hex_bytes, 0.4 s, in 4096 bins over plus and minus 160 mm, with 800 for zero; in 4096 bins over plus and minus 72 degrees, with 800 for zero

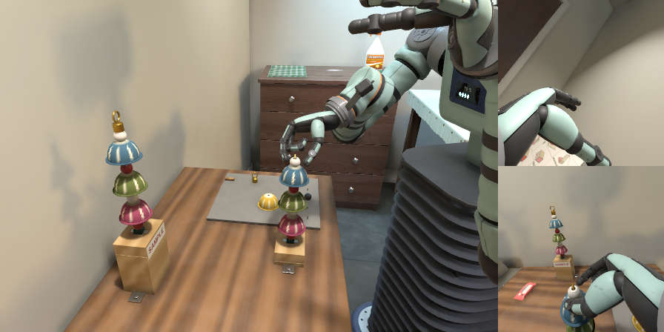R 84 263 551, -32 64 -70, -91 0 41, 15, tips 13 20 104, 13 59 105, 5 36 57. L 98 8 305, -98 -1 20, 19 34 92, 81, tips 13 10 103, 18 -89 104, 3 -90 105. Base. Camera 483, -1 45 89, 100 1 0

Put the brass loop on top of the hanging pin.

7A586A5E9800800800C8580080080080080080080080E8277FE7FD7FF800800800000800800800800800800800800800800800800
